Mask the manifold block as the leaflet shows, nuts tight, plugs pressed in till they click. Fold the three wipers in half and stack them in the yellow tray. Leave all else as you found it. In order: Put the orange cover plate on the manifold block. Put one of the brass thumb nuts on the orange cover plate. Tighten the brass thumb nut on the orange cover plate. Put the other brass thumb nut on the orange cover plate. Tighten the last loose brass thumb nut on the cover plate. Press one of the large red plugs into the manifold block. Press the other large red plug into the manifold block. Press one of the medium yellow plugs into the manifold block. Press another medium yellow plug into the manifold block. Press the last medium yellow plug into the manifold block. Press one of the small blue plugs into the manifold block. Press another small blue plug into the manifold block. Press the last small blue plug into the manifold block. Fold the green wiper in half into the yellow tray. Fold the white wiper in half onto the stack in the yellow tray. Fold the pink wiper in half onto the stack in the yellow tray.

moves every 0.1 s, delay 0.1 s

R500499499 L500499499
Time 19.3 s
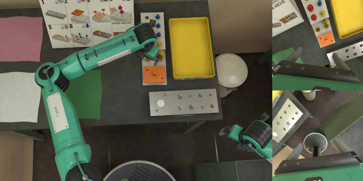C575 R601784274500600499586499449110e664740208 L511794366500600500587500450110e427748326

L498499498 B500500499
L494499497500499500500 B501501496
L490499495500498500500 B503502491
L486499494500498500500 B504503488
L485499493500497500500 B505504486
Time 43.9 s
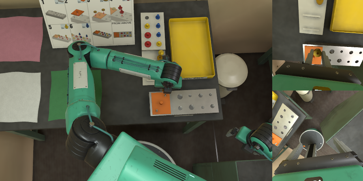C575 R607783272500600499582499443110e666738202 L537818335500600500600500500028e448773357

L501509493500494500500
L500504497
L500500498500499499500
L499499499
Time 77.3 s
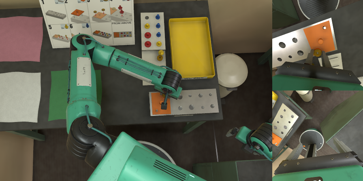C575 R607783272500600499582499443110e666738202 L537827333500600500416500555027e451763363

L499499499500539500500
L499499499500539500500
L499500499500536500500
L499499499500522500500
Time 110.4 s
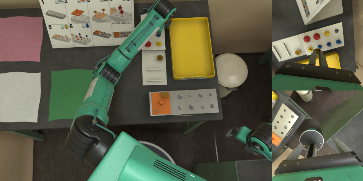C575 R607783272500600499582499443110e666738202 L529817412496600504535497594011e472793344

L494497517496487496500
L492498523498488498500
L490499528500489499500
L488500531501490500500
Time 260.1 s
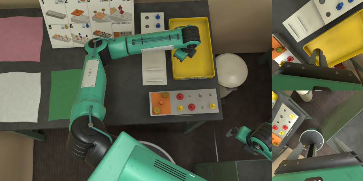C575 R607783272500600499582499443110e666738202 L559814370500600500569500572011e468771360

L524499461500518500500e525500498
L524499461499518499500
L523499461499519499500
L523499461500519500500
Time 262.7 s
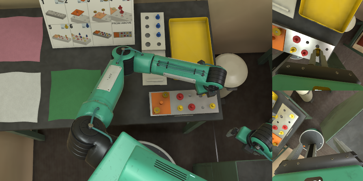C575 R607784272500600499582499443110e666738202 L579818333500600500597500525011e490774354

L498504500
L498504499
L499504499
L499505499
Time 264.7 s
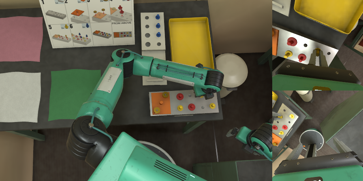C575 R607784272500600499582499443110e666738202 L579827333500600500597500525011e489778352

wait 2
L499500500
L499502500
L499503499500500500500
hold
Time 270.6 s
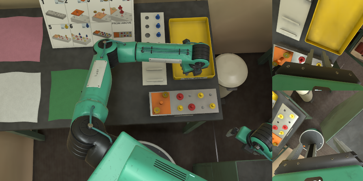C575 R607783272500600499582499443110e666738202 L563817362500600500596500529028e469769361

L474501542e479490505
L475501542500498500500e481489505
L475501541
L475501541501499500500
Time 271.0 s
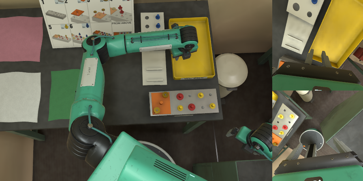C575 R607784272500600499582499443110e666738202 L552818380500600500595500531028e460765362

L474501541501498500500
L474501540
L474501540
L474503539
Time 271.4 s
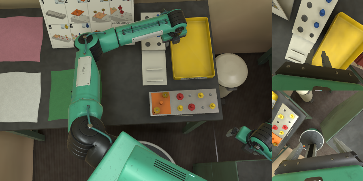C575 R607783272500600499582499443110e666738202 L541819399500600500594500533028e454763363

L476511535
L480520528e500500500
L488529516
L495531506
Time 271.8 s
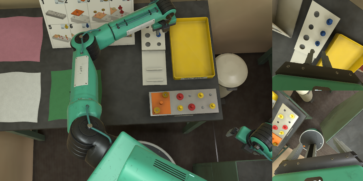C575 R607783272500600499582499443110e666738202 L531825413500600500594500533028e453763363

L499525499
L500515498
L500507499
hold
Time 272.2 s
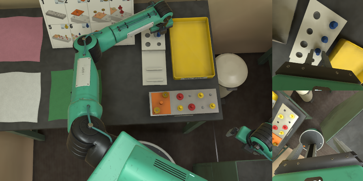C575 R607783272500600499582499443110e666738202 L531835414500600500594500533028e455767362

hold
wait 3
L500498498
hold
hold
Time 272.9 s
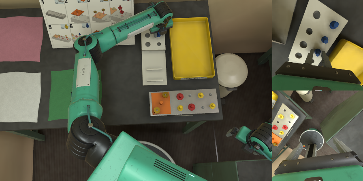C575 R607783272500600499582499443110e666738202 L531835413500600500594500533028e455767362

hold
L500499499500499500471
hold
hold
hold
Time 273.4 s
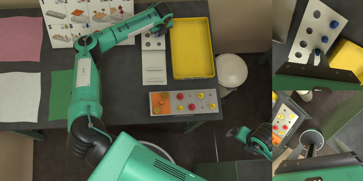C575 R607783272500600499582499443110e666738202 L531835413500600500594500534012e455767362

L499499499
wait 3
L499493499
L499486499
L499476500
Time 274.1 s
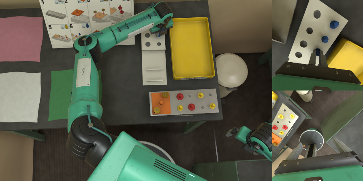C575 R607783272500600499582499443110e666738202 L531833413500600500594500534011e454766362

L500467498
L504461492
L510461485e501487505
L518473474499501500500e506493503
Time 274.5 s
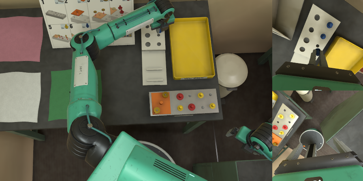C575 R607783272500600499582499443110e666738202 L533819411500600501594499534011e452761364

L525486465e512500501
L529496461e516504500
L530498461500501500500
L530499460500503500500
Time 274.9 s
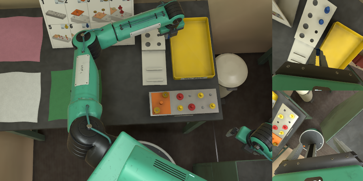C575 R607784272500600499582499443110e666738202 L544814397500600500594500533011e458762364

L529499461500503500500
L529499461500503500500
L529499461500503499500
L530499461500503499500
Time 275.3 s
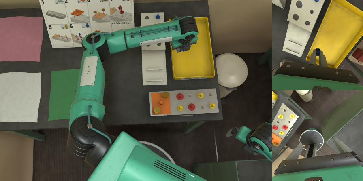C575 R607783272500600499582499443110e666738202 L557814380500600500596500529011e467765363

L530499462499504500500e529504496
L529499461499504500500e531503495
L529499461500503500500e531505493
L529500461500503500500e531505492
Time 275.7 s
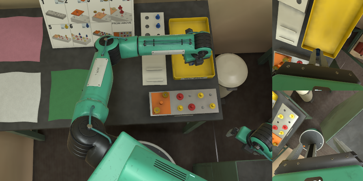C575 R607783272500600499582499443110e666738202 L571814363500600500597500524011e480767360

L529499462500503499500
L529498462500503499500
L528499462500504500500
L524501466500503500500
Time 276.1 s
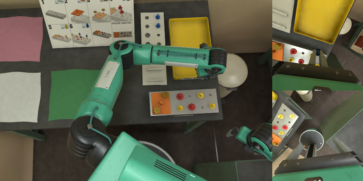C575 R607783272500600499582499443110e666738202 L584814346501600500598500519011e494770355

L518503471500502500500
L509506479
L501506486
L498503494500500499500
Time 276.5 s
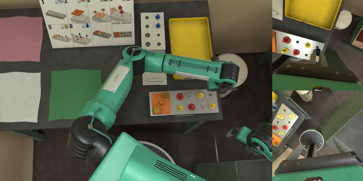C575 R607784272500600499582499443110e666738202 L591816335500600500599500516011e501772351

hold
hold
hold
hold
hold
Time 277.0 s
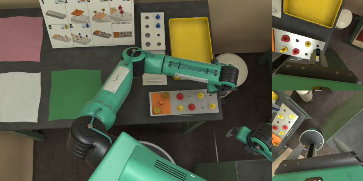C575 R607784272500600499582499443110e666738202 L591817334501600500599499516011e500772351

L498500500
hold
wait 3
L498500500
L498501500
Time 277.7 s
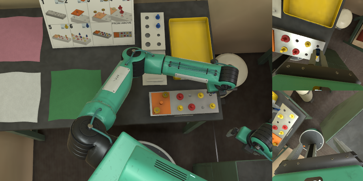C575 R607784272500600499582499443110e666738202 L591817334501600500599499516011e500772351

L499502499
L499503499
L499504499
L499505500
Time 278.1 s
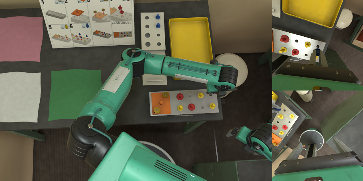C575 R607784272500600499582499443110e666738202 L591819334501600500599499516011e500773351

L499505500
L499505499
L499504499
L499504499
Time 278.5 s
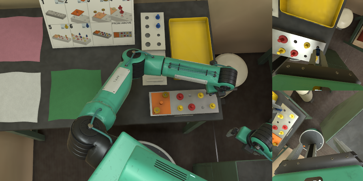C575 R607784272500600499582499443110e666738202 L591821334501600500599499516011e500774350

L499504499e502498500
L499505499500500501500
L499505500
L498505499
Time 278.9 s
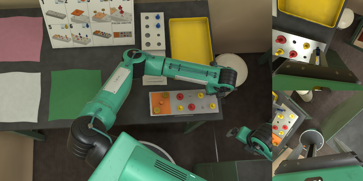C575 R607784272500600499582499443110e666738202 L591824334499600500599501516011e500774350

L498504500
L499504500
L499504500
L499504499
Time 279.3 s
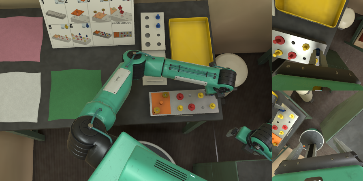C575 R607784272500600499582499443110e666738202 L591826334500600500599501516011e500775349

L499505500
L499505500
L498505500
L498506500
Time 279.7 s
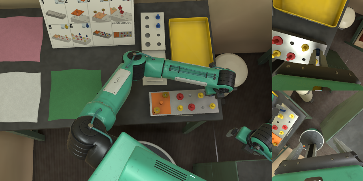C575 R607783272500600499582499443110e666738202 L591828334500600500599500516011e500776349

L498498500
hold
hold
hold
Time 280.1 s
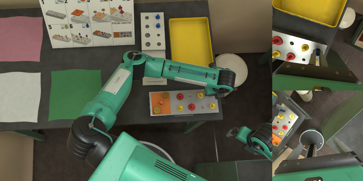C575 R607784272500600499582499443110e666738202 L591828334500600500599500516011e500776349

hold
hold
L498501500
L498502500
L498503500
